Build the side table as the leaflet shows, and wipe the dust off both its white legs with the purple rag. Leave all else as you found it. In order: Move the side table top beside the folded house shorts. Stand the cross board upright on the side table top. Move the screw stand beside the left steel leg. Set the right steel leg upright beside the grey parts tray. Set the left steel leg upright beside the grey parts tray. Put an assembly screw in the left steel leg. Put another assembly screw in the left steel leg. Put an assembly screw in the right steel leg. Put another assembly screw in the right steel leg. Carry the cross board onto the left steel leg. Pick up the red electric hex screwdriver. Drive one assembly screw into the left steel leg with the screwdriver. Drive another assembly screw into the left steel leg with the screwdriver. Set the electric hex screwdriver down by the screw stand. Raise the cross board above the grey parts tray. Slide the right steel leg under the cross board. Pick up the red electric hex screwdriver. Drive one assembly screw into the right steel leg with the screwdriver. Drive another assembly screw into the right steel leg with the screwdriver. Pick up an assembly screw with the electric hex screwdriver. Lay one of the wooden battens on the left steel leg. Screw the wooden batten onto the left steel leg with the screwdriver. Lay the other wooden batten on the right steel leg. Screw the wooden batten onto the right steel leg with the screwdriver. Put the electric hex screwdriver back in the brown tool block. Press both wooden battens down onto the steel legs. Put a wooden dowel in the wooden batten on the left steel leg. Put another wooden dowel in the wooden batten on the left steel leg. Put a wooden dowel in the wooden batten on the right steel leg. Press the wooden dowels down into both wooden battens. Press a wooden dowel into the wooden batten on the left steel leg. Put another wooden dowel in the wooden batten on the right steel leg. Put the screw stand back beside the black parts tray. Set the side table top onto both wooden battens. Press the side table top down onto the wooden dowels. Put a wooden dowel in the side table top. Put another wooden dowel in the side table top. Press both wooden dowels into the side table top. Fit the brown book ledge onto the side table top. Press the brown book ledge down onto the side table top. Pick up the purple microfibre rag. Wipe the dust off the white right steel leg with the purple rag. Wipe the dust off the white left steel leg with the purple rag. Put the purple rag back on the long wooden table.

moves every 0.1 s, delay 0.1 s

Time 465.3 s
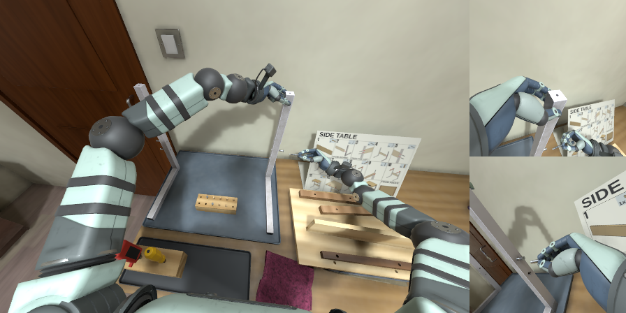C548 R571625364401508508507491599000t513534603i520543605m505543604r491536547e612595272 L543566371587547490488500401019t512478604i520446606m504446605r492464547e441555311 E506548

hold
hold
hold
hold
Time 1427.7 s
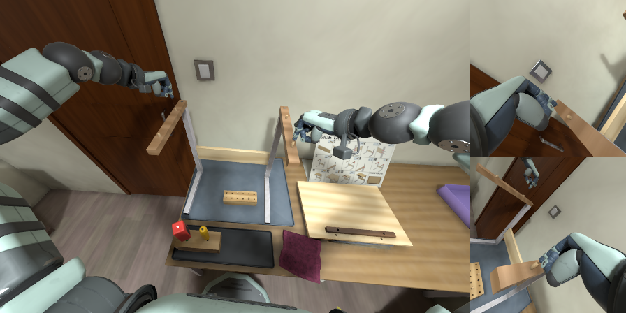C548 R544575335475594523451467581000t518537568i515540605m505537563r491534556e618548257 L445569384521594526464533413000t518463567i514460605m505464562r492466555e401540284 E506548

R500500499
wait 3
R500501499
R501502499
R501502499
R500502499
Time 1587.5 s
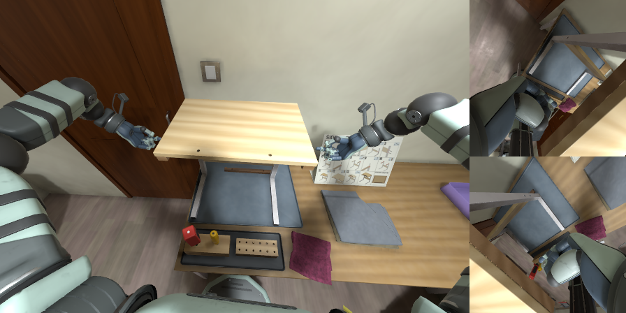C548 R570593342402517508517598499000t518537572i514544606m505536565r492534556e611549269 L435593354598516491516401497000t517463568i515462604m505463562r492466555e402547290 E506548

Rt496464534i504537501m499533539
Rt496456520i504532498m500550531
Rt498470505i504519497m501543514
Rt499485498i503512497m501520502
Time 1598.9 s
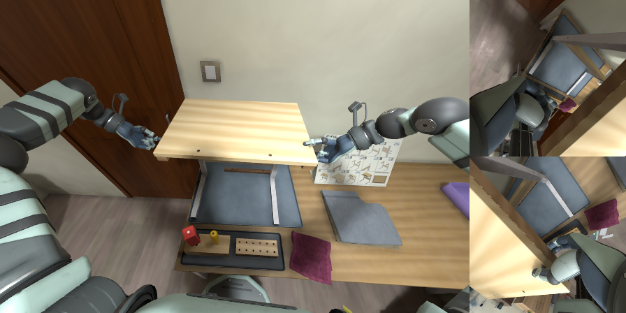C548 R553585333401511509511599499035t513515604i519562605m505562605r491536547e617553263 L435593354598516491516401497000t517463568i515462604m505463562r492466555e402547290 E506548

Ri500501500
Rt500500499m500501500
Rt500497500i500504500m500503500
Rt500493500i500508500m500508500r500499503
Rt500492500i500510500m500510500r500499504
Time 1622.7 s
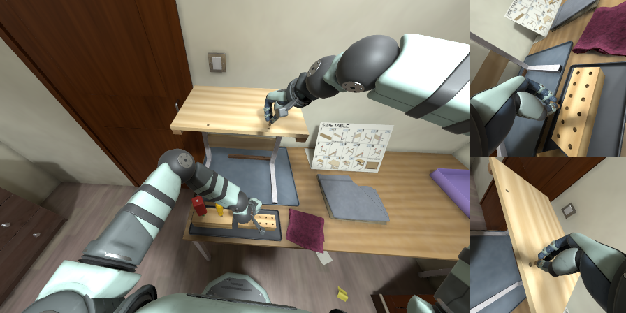C548 R529571353498599513456487589001t513532604i520546605m505546605r492534554e586524272 L524681325500600500444500417000t513466603i519453605m505454604r491464547e464580313 E506548

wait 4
L498495499
L495488499500500499500
L490473500
L484460500500500499500e477470503
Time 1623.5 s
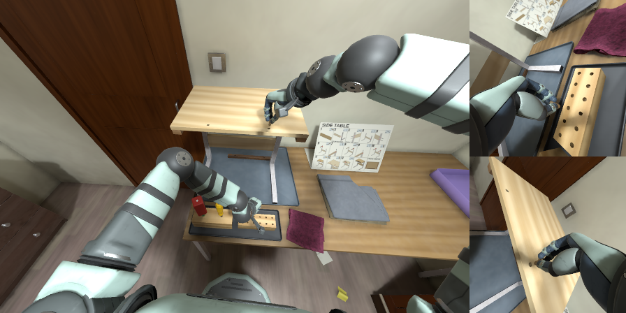C548 R529571353498599513456487589001t513532604i520546605m505546605r492534554e586524272 L523678325500600500444500417000t513466603i519453605m505454604r491464547e461575314 E506548

L480451499500500498500e470464501
L478447499501500498500e469460497
L478445500
L479445500500500499500
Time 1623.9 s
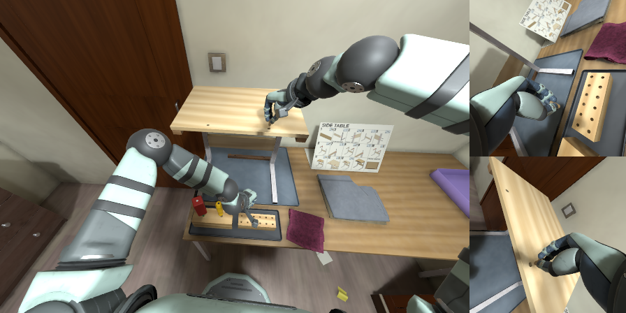C548 R529572353498599513456487589001t513532604i520546605m505546605r492534554e587524272 L515656325503600501444503417000t513466603i519454605m505454604r491464547e448557312 E506548

L480445500500500498500
L481445501
L481445503500500499500
L483444504500499498500e465472475
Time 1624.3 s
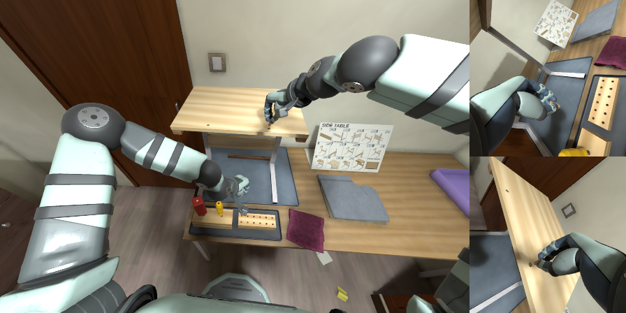C548 R529572353498599513456487589001t513532604i520546605m505546605r492534554e587524272 L506632326505600502444504417000t513466603i519454605m505454604r491464547e433539303 E506548

L483444505e467477473
L483444505500499499500e470479472
L484444505500499499500
L484444505500499499500
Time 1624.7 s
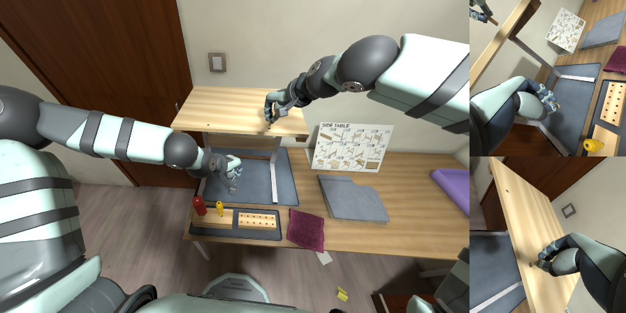C548 R529571353498599513456487589001t513532604i520546605m505546605r492534554e587524272 L499608329508600502446506416000t513466603i519454605m505454604r491464547e420530291 E506548

L484445505500499498500
L484444506
L484444506500499499500
L484445506500499499500
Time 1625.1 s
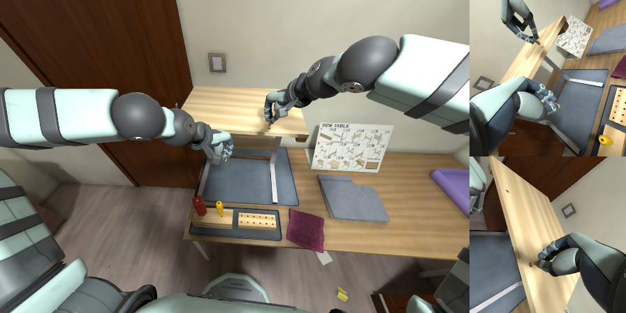C548 R529572353498599513456487589001t513532604i520546605m505546605r492534554e587524272 L492583332510599502447507415000t513466603i519454605m505454604r491464547e412524279 E506548

L484451510501499498500e494496488
L484460517502500498500
L484477530504501499500
L485493542506502499500
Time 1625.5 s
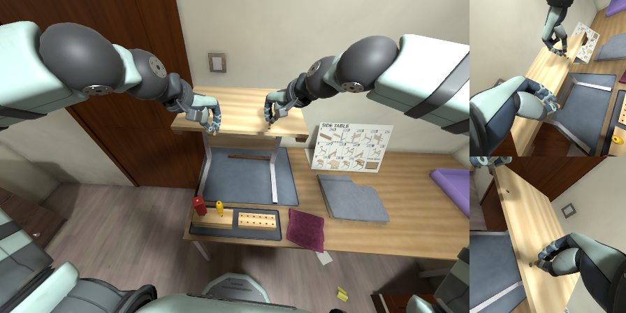C547 R529571353498599514456487589001t513532604i520546605m505546605r492534554e587524273 L485564339513599504448510415000t513466603i519454605m505454604r491464547e410524276 E506548

L487506544507502499500
L489512537506501500500
L493516522504501500500
L497517508
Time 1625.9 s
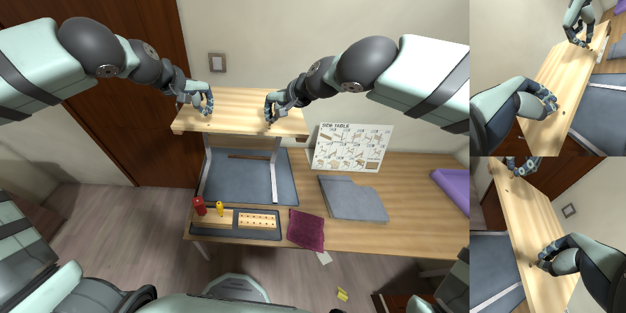C548 R529572353498599513456487589001t513532604i520546605m505546605r492534554e587524272 L479567356514598512446517418000t513466603i519454605m505454604r491464547e410528281 E506548

L500513500
L500508498
hold
hold
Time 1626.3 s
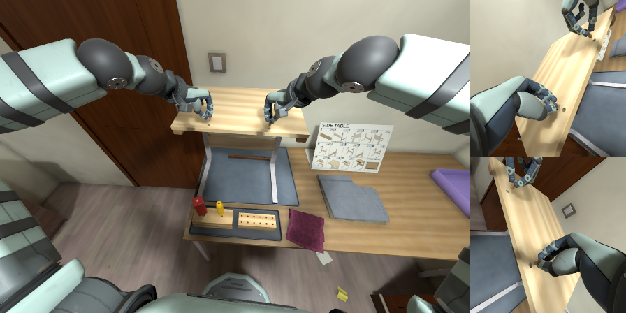C548 R529571353498599514456487589001t513532604i520546605m505546605r492534554e587524272 L479572358514598513445518418000t513466603i519454605m505454604r491464547e409529282 E506548

hold
hold
L501499498
hold
hold
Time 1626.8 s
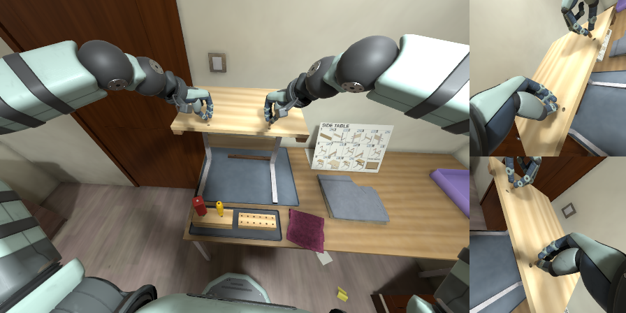C548 R529572353498599513456487589001t513532604i520546605m505546605r492534554e587524272 L479572358514598513445518418000t513466603i519454605m505454604r491464547e409529282 E506548

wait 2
R500503497 L500502498
R500506496 L499504497
R501504496 L499505497
L500505498
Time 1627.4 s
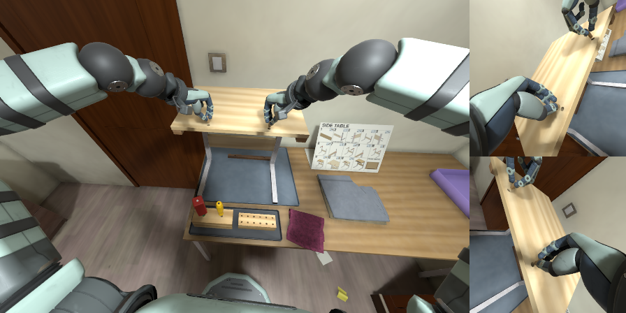C548 R529573352498599513456487589001t513532604i520546605m505546605r492534554e588524272 L479573357514598512445518418000t513466603i519454605m505454604r491464547e408530282 E506548

hold
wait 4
R500500499
hold
hold
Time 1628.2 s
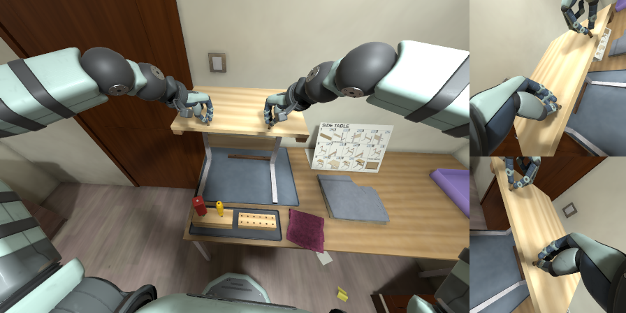C548 R529573352498599513456487589001t513532604i520546605m505546605r492534554e588524272 L479575357514598513445518418000t513466603i519454605m505454604r491464547e408530282 E506548

hold
hold
hold
R502499498
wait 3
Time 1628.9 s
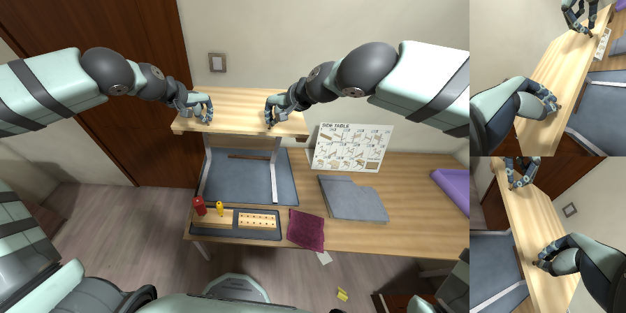C548 R529573352498599513456487589001t513532604i520546605m505546605r492534554e588524272 L479575357514598513445518418000t513466603i519454605m505454604r491464547e408530282 E506548

R500501499 L501501498
R500503499 L501503498
R500503499 L500503499
R501503499 L500503499
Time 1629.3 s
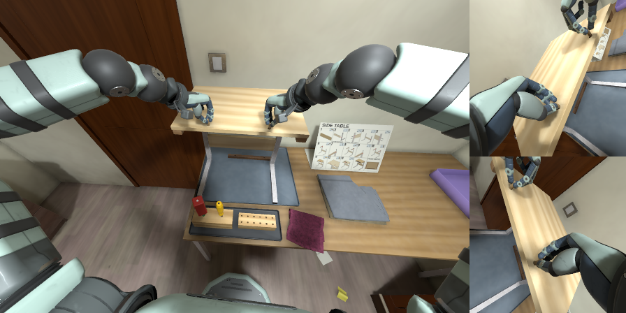C548 R529574352498599513456487589001t513532604i520546605m505546605r492534554e588525272 L479576357514598513445518418000t513466603i519454605m505454604r491464547e408531282 E506548

R501503498 L500503498
R501503498 L501503498
L501503498
L501502498500500500500
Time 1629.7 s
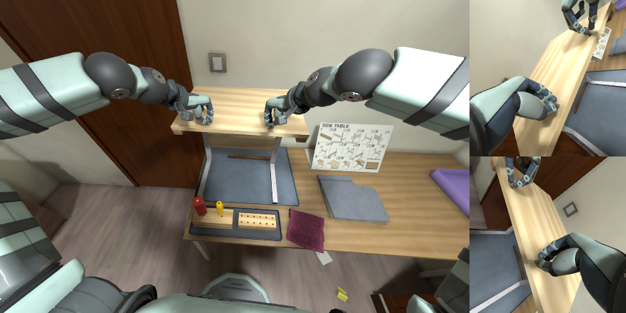C548 R529576352498599514456487589001t513533604i520546605m505546605r492534554e589525273 L479576357514598513445519418000t513466603i519454605m505454604r491464547e408531283 E506548

hold
hold
hold
hold
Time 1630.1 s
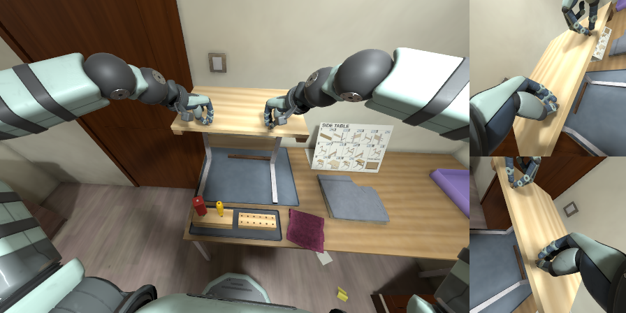C548 R529576352498599514456487589001t513533604i520546605m505546605r492534554e589525273 L479576357514598513446519418000t513465603i519454605m505454604r491464547e408531282 E506548

hold
Rt499500500i499500500m500501500r500500501 Lt500496499i500502499m500502499
Rt499497500i500503500m500504500 Lt500499500i500501500m500501500
Rt500493500i500507500m500507500r500500501 Lt500501500i500499500m500499500
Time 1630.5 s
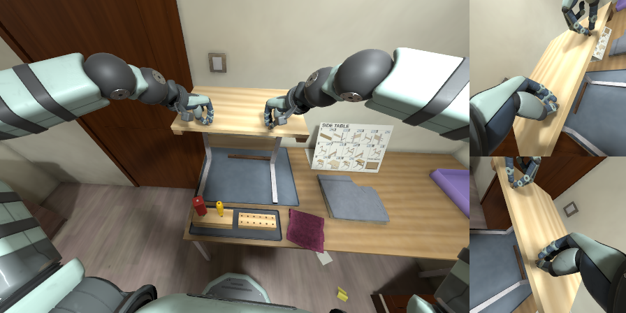C548 R529576352498599513456487589003t513532604i520547606m505547605r492534554e589525273 L479577357514598513446519418000t513466603i520453605m505453604r491464547e408531282 E506548

Rt500492500i500507499m500508500r500500501
Ri500506500 Lt500501500i500499500m500499500
Ri500503500 Lt500502500i500499500m500498500
Lt500505500i500495500m500494500
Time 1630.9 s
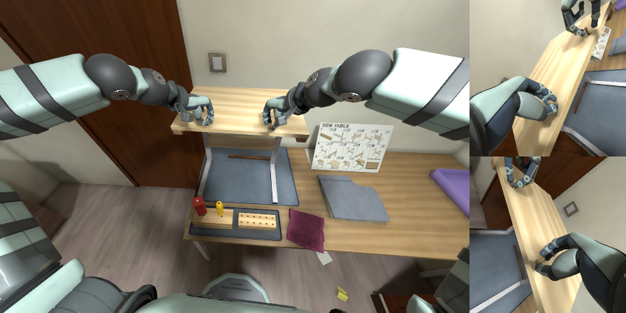C548 R529576352498599513456487589017t513524604i520554605m505555605r492534555e588525272 L479577357514598513445518418003t513468603i520452605m505451604r491464547e407531282 E506548

Lt500507500i500494500m500493500r500501504
L500499499t500506501r500502505
Lt500504501m500498501r500501506
Lr500501505
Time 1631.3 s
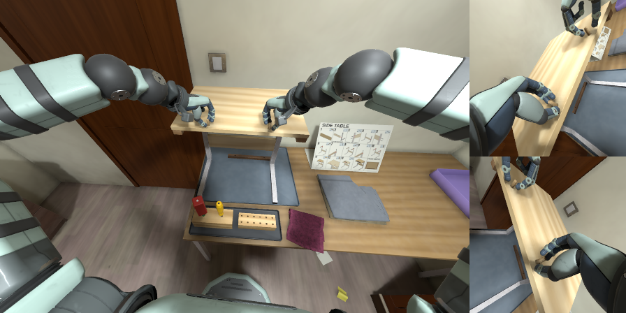C548 R529576352498599513456487589018t513524604i520555605m505555605r492534555e588525273 L479577357514598513445518418016t513474604i520446605m505445604r492466551e407531283 E506548

Lt500501500
Lt500501500r500500502
hold
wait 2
R500495499 L501494498
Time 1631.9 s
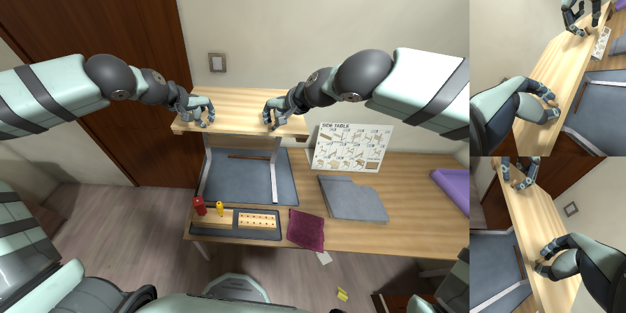C548 R529576352498599513456487589018t513524604i520555605m505555605r492534555e588525273 L479577357514598513445518418018t513476604i520446605m505445605r492466555e407531282 E506548

R500487499 L501484498
R501482498502501502500 L500476499503499496500
R502482498504501506500 L499472500508497490500e488507495
R503484498506501510500 L499477499509497490500
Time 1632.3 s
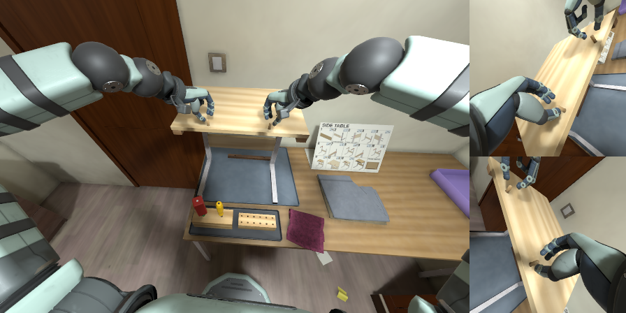C548 R529569352494598516457483589018t513524604i520555605m505555605r492534555e589524270 L479568358521596519449527418018t513476604i520446605m505445605r492466555e405531280 E506548

R503486500509501514500 L500489499
R503491500508501513500 L502497499501500498500
R504496500504501507500 L502500500
hold
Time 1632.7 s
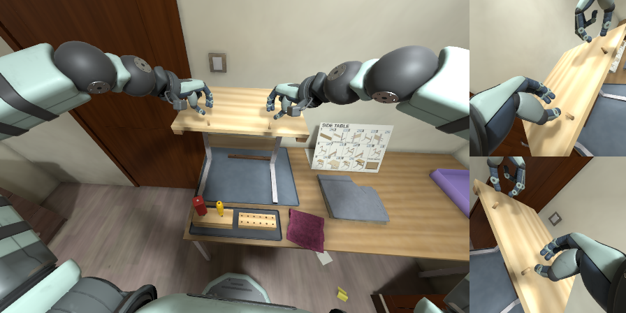C548 R530565353479594526462468587018t513524604i520555605m505555605r492534555e597528268 L479565358525594523451532419018t513476604i520446605m505445605r492466555e403532280 E506548

hold
hold
hold
hold
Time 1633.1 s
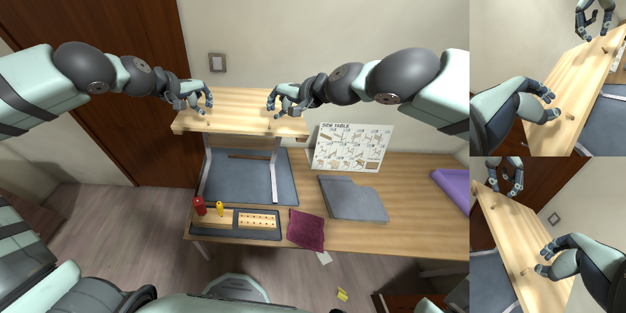C548 R530565353479594526462468587018t513524604i520555605m505555605r492534555e598528268 L479565358525594522451532419018t513476604i520446605m505445605r492466555e403532279 E506548

Lt504499501i501496501
Lt523488498i502480501m500490503r500501506
Lt539473487i503456493m500462502r499493528
Lt538459473i502448483m499446494r496458544
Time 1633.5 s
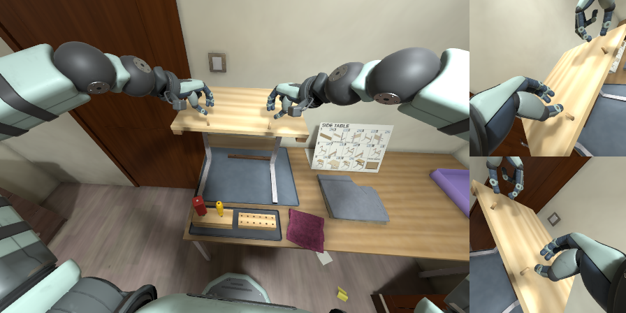C548 R530565353479594526462468587018t513524604i520555605m505555605r492534555e597528268 L479565358525594522451532419025t536466602i522424606m506431609r491467566e403532279 E506548

Lt517453464i500457477m498443480r494421526
Lt497461468m498465481r495421497
Lt489476481i500490491r497451480
Lt495492493i499500500m500497497
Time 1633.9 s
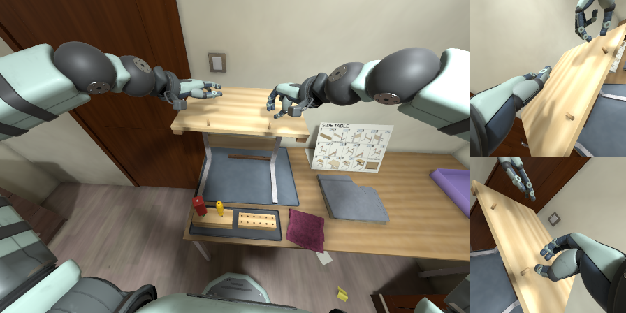C548 R530565353479594526462468587018t513524604i520555605m505555605r492534555e598528268 L479565358525594522451532419025t552416564i522381584m504376591r485383587e403532279 E506548

Lt497504504i495519515m499518511r500502501
Lt494518510i491546524m499558514r502541518
Lt486529510i494567518m501581486r505577502
Lt476537502i498560505m502564463r506575469
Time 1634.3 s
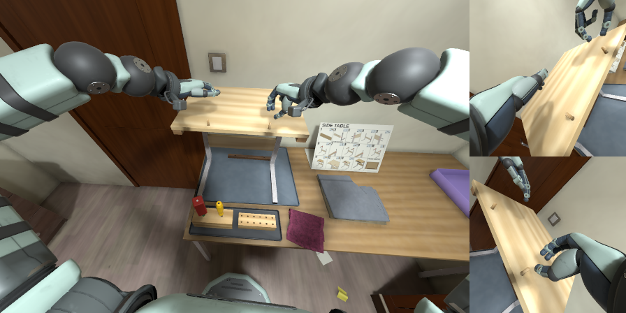C548 R530565353479594526462468587018t513524604i520555605m505555605r492534555e598528268 L479565358525594522451532419000t545425571i515411604m502416606r486405599e403532279 E506548

Lt477531496i500535498m502530463r504544459
Li501514497r502512473
Lt491511498m501502494
Lt497503498i500502499m500500496r500500495
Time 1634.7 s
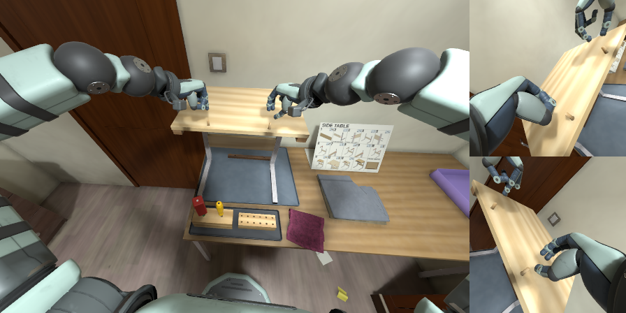C548 R530565353479594526462468587018t513524604i520555605m505555605r492534555e598528268 L479565358525594522451532419000t520461570i514458605m505464565r492467560e403532279 E506548

Rt503501500i500504501m500500501 Lt499501499i500502499r500500496
Rt523512498i501519501m500512504r500499506 Lt499501499
Rt539527487i502542494m500532504r499507528 Li500499500m500500499r500500498
Rt538542474i502551483m499556492r496541544 Lt499500499i500499500
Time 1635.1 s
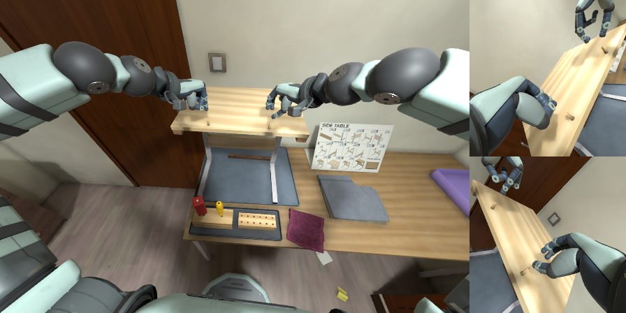C548 R530565353479594526462468587025t535534602i521575606m505569609r491532565e598528268 L479565358525594522451532419000t519463568i515461604m505463563r492467556e403532279 E506548

Rt517548464i501544476m498559477r494579526 Li500499500
Rt497539468r495577500 Lt499499499i500499500
Rt492522481 Li500499500
Rt495507495i499500501m500504496 Li499498501
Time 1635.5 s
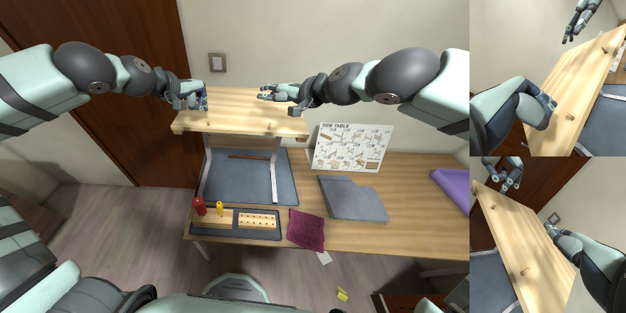C548 R530565353479594526462468587026t553584564i522618583m504626588r486615589e598528268 L479565358525594522451532419000t518463568i515462604m505463562r492466555e403532279 E506548

Rt499494505i494480516m499487510r500496503
Rt494482511i491453525m499441517r502464514 Li500499501
Rt484472510i494433518m501416490r505427499 Li500499501
Rt472466501i498440505m502431466r505428467
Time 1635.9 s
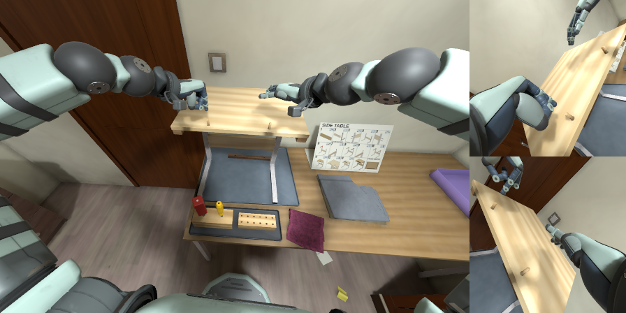C548 R530565353479594526462468587000t547574574i514576607m503568603r488577601e598528268 L479565358525594522451532419000t518463567i515461604m505463562r492466555e403532279 E506548

Rt472465495i501469499m502468463r503456459
Rt478465493i500489498
Rt479466493
Rt480465492i499495499m500499498r501500495
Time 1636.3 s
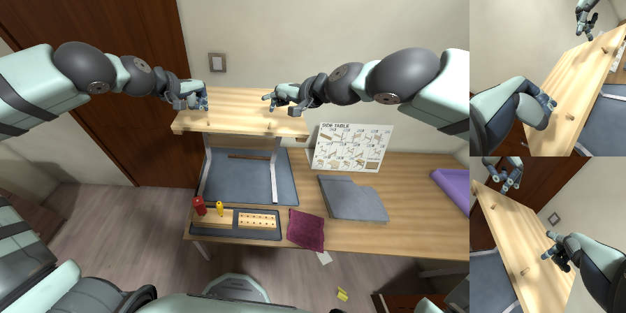C548 R530565353479594526462468587000t541574576i513551607m505537566r491533561e598528268 L479565358525594522451532419000t518463567i515461604m505463562r492466555e403532279 E506548

R500503499t480464491m500500498r500500496 L501503498
R500509498t481464492i498494499m500500498r500501496 L501508498
R501512498t482465492 L500512499
R501513499t482463491i498494498m500500498r500500499 L500513499
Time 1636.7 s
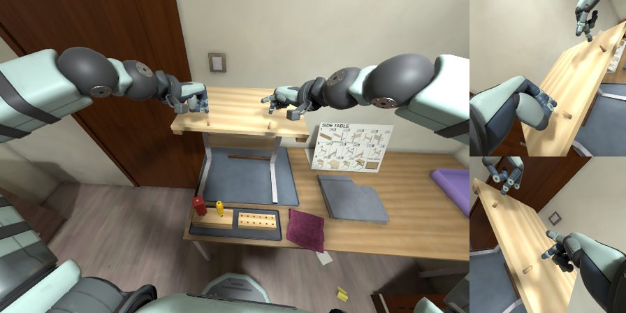C548 R530568353479594526462467587000t533575581i513550607m505536564r491534555e598530268 L479569358525594522451532419000t518463567i515461604m505463562r492466555e403534280 E506548

R500510499t491463487i497497499 L500510499
R500504499t494472495i498496498
Rt495490498i497498499 L500500498
Ri498498499
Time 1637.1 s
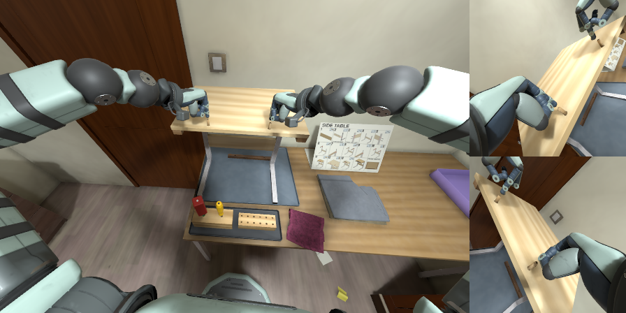C548 R530571353479594526462468587000t524539568i514543605m505537562r491534555e599530269 L479571358525594522451532419000t518463567i515461604m505463562r492466555e402535280 E506548

Rt497498499i498500499
Rt498499500i498500500
Rt498500500i499501500
Rt498500500 L500500499
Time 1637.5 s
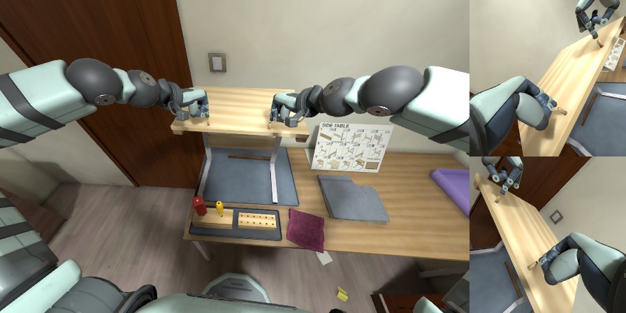C548 R530571353479594526462468587000t521537567i514541605m505537562r491534555e599530269 L479571358525594523451532419000t518463567i515461604m505463562r492466555e402535280 E506548

Rt498500500i499500500
hold
hold
R500500498t499500500i500499500
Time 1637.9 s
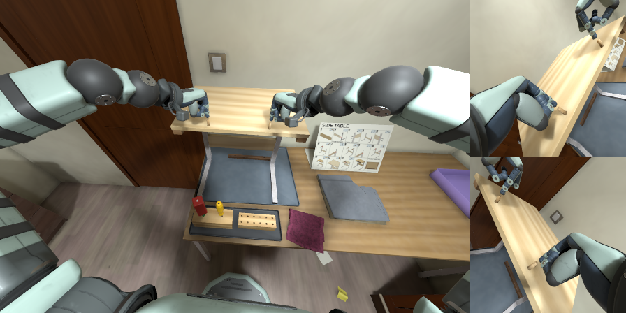C548 R530571353479594526462468587000t519537567i514541605m505537562r491534555e599530269 L479571358525594522451532419000t518463567i515461604m505463562r492466555e402535280 E506548

R500501498 L500501499
R500503498 L500503499
R500504497 L500504499
R500504498e501505504 L500503499
R500504498 L500503498
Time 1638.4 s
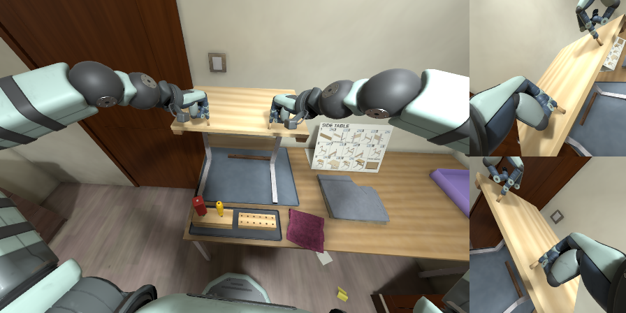C548 R530573352479594526462468587000t518537567i514540605m505537562r491534555e599531269 L479573358525594522451532419000t518463567i515461604m505463562r492466555e402535281 E506548

R500504498 L500503498
R501505499 L500503499
R501507499 L500504499
R501508499 L500505499i499498501
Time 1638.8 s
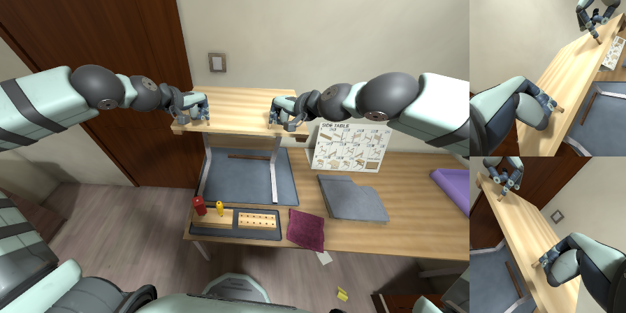C548 R530573353478594526462467587000t518537567i514541605m505537562r491534555e600532270 L479574358525594523451533419000t518463567i515461604m505463562r492466555e401536281 E506548

R501508500i500499500 L500506500
R501509500 L500507500
L500508500
R501508500 L500508501
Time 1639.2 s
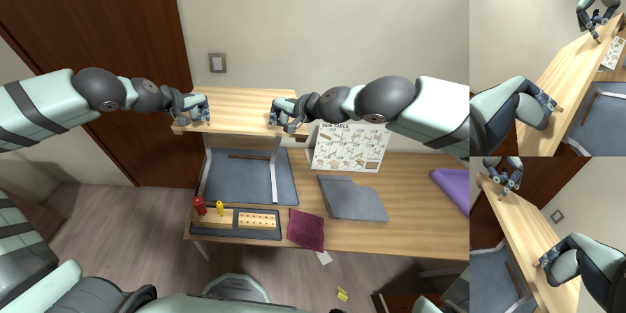C547 R530575353478594527463466586000t518537567i514540605m505537562r491534555e600533271 L479575359526594523451533419000t518463567i514460605m505463562r492466555e401536282 E506548

L500508501
hold
hold
hold
hold
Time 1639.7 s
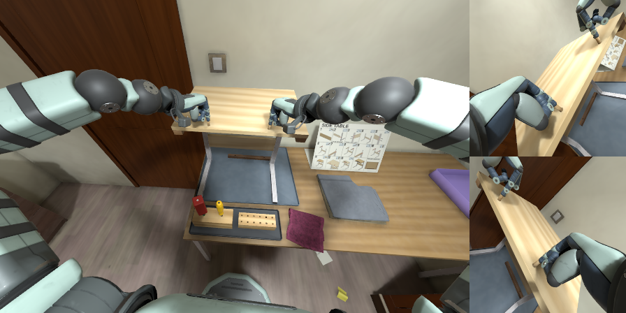C547 R530575353478594527463466586000t518537567i514540605m505537562r491534555e600533271 L479575359526594523451534419000t518463567i514460604m505463562r492466555e401537282 E506548

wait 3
Li500499500
Li499500500
Li500501500
hold
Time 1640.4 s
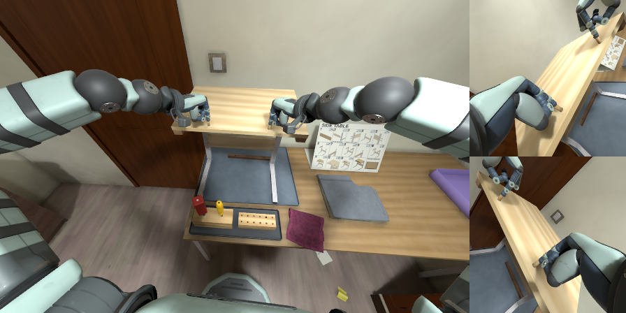C547 R530575353478594527463466586000t518537567i514540605m505537562r491534555e600533271 L479575359526594523451534419000t518463567i515460604m505463562r492466555e401537282 E506548

L500507500i500499500
hold
R501508500 L500508500
R501509500 L500509500
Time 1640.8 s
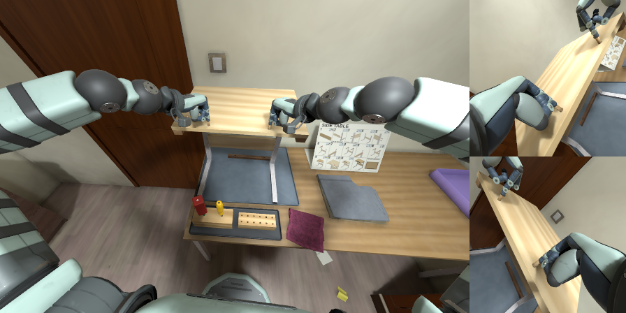C547 R530575353478594527463466586000t518537567i514540605m505537562r491534555e600533271 L479575359526594523451534419000t518463567i515461604m505463562r492466555e401537282 E506548

R501511500 L500510500
R501512500i500501500 L500511500
R501513500 L500512501
R501514501 L500513501
